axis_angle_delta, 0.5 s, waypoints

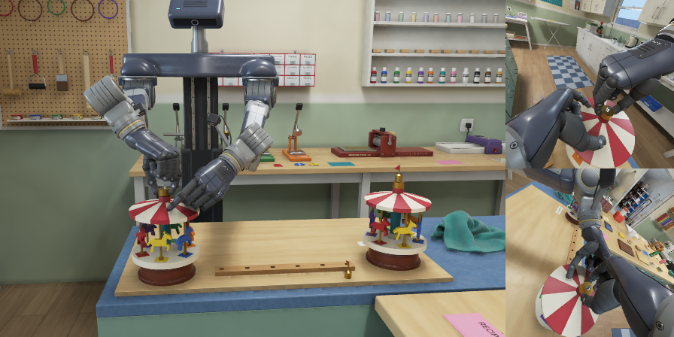R 687 -76 215, 1 3 -100, 30 95 3, 10, tips 15 29 124, 16 64 126, 7 44 70, -10 40 62, -21 41 56. L 692 -47 186, -13 -74 -66, -98 17 0, 43, tips 20 -7 125, 17 -86 126, 6 -44 70, -10 -41 62, -21 -40 56. Base. Camera 1675 20 470, -97 10 -21, 10 99 1

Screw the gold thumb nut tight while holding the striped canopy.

right position: 0.1 0.0 0.0; rotation: -0.61 0.26 -0.75 0.7; gripper: 1.7; thumb: -0.6 -0.5 0.0; index: 0.5 0.4 0.0; middle: 0.0 0.0 -0.1; ring: 0.0 0.0 -0.1; little: 0.1 0.0 -0.1
left position: -0.2 -0.2 -1.2; rotation: 0.97 0.22 0.13 1.0; gripper: 3.9; thumb: -0.4 -0.2 0.0; index: -0.2 0.2 0.0; ring: 0.0 0.0 0.0; little: 0.0 0.0 0.0
base: 0.0 0.0 0.0
